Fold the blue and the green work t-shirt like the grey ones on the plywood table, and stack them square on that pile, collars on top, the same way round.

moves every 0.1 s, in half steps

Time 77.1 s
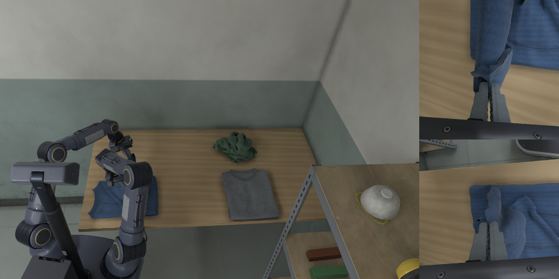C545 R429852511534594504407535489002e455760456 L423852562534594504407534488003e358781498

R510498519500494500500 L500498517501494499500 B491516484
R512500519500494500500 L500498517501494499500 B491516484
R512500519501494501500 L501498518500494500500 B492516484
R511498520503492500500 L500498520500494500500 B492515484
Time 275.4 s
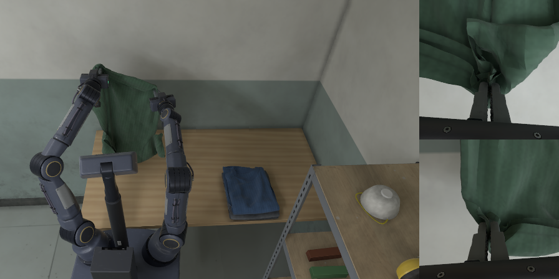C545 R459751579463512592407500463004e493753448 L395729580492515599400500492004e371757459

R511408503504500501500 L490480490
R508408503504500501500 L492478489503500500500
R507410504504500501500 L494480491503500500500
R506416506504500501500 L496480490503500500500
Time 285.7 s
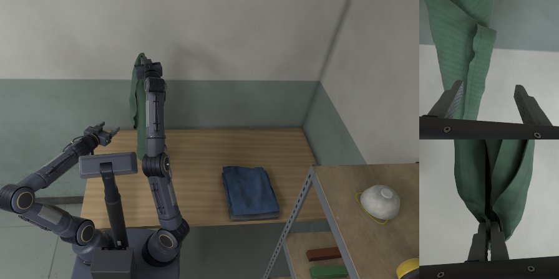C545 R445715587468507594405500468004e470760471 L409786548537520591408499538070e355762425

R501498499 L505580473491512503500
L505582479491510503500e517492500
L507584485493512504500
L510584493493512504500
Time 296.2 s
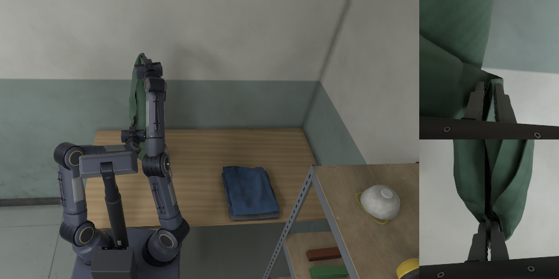C545 R445715587468507594405500468004e470760470 L428810582488517598401500488010e385762478

hold
hold
hold
hold
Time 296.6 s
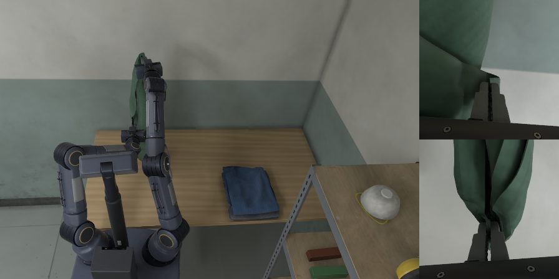C545 R445715587468507594405500468004e470760470 L428810582488517598401500488003e385762478

hold
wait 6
R502496490 L489490497
R504494485 L475480497500504500500
R505490476501502501500 L462468495503506500500
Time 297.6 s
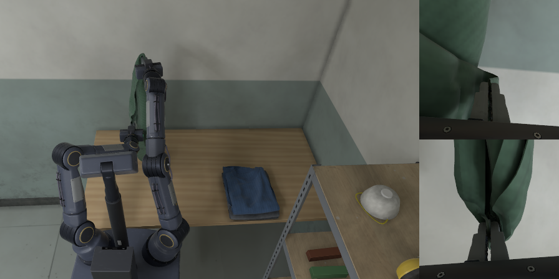C545 R446714586468507594405500468004e470759469 L426809582489517598401500489003e383761476

R506490472 L453462495503508500500
R508490468503504500500e493494470 L446454496503510500500
R510490465503504500500e493494467 L442448498503510500500
R509490463501504501500e498492466 L443446496503510500500
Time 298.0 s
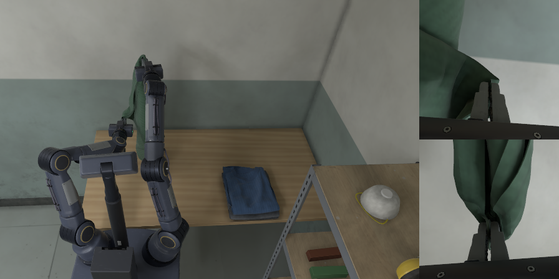C545 R447713580470505595405500470004e470758462 L415800582495515599400500495003e373759467

R512490463501504501500 L443442496503510500500
R510490462503504500500 L443440496504510501500
R510490459503504500500 L446438496504510501500
R510490459501504501500 L452436496506510500500
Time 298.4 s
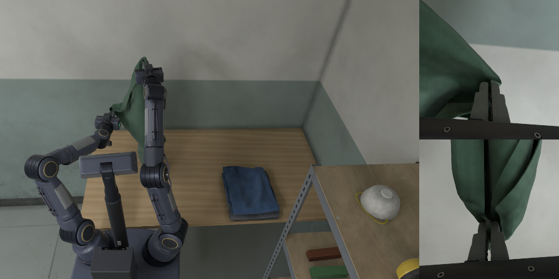C545 R449711572473504596404500473004e471756453 L403787581503513599400500503003e366758456

R512492458501506501500 L453434495504510499500
R512494458 L456432495506508500500
R511494456503504500500 L460430497506508500500
R510496459503506500500 L467436498506508500500
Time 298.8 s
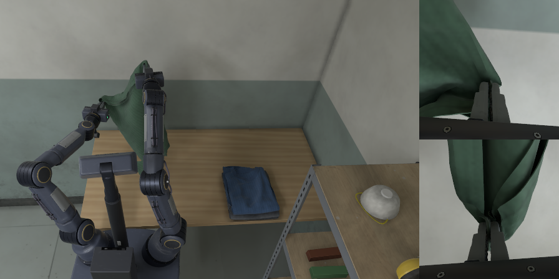C545 R451710563476503597403500476004e471755444 L393773581509509599400500509003e363758449

R509498461 L472440497504508499500
R508498465501504501500 L477446497504506499500
R510498470501504501500 L485450496506504500500
R507498473 L486458497506504500500
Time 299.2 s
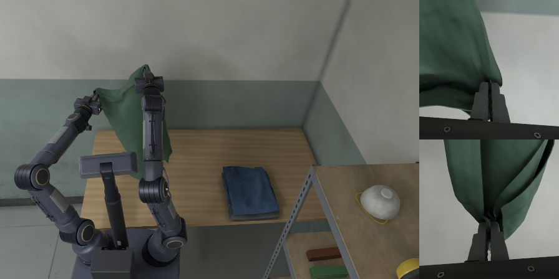C545 R453710556479502598402500479004e471755436 L388762581514505599401500514003e362758446

R507498476501504499500 L486462497
R505498476e489504480 L486462497503504500500e484504501
R505498476501502501500 L487462496503504500500e480516503
R503500477501502501500 L489460497503506500500
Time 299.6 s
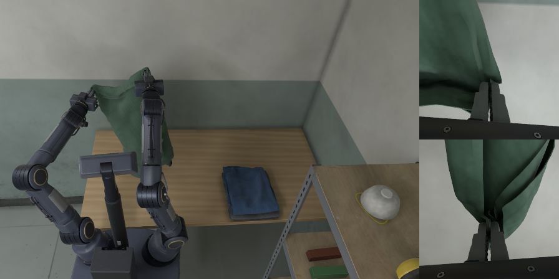C545 R454710552480501598402500480004e470756432 L385757581515503599401500515003e360758446

R507494476501504501500 L492450497504506499500
R506498475 L494464497504504499500e479508507
R506498475503504500500 L493462496506504500500e469514511
R507498470 L485450496506504500500e460518514
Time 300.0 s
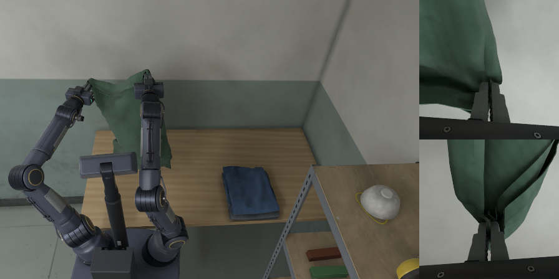C545 R455710547483500598402500483004e470757428 L382747581518500598402500518003e355760447

R509498463503504500500 L485438496507506499500e457522519
R512498458501506501500 L487432496510506499500e459526526
R512500452501506501500 L485422496511506497500e457532536
R509498449501506501500 L485416496513506496500e458534546
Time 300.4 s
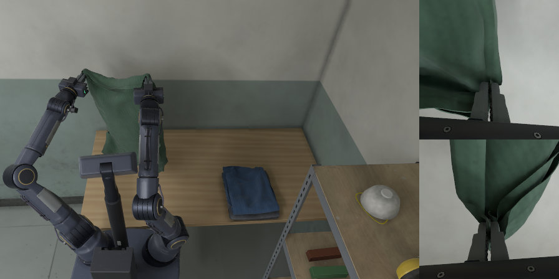C545 R456710539486499599401500486004e468759420 L378733580522494597403500522003e346766453

R511498448503508500500 L487414496513506496500e462536556
R511498451501508499500 L490420496511504497500e472536563
R511498456501506499500 L493426496511504497500e481538569
R510500465501504501500 L499440499510504499500e491536568
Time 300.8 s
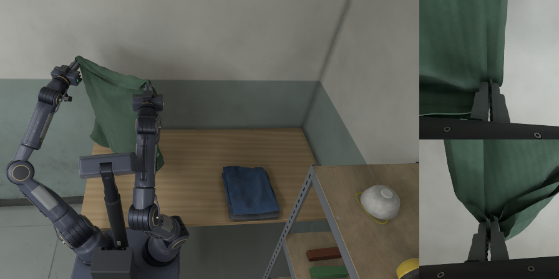C545 R458709529490498600400500490004e466763412 L375716580525485596403500526003e340774466

R509500472501504501500 L501452499507502499500e498534569
R506498480 L501470499504500499500e501526550
L500486497e501512521
hold
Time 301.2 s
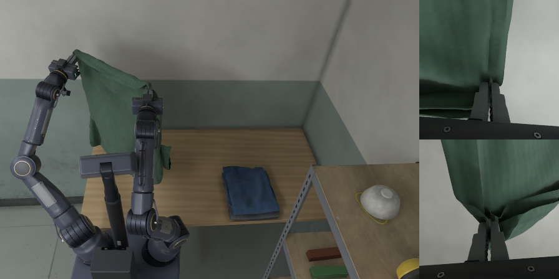C545 R458710525492497600400500492004e465764410 L375710580526482595404500527003e340779476

hold
hold
hold
L506498497
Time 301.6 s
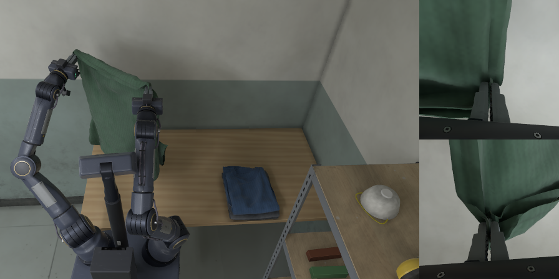C545 R458709525492497600400500492004e465764410 L375710580526482595404500526003e340779476

R506500497
hold
hold
hold
